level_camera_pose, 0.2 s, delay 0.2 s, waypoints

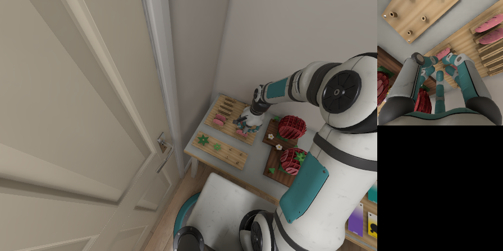R 295 719 402, 1 100 -1, 49 0 87, 24, tips 0 -20 146, 20 -6 147, 12 16 147, -12 16 147, -19 -7 146. Base. Camera 831, 0 87 50, 100 0 0
R574680350501600499549500587024t500500500i500500500m500500500r500500500l500500500 B500500500

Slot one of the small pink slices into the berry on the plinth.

R574681350501600499548500588025t500499500
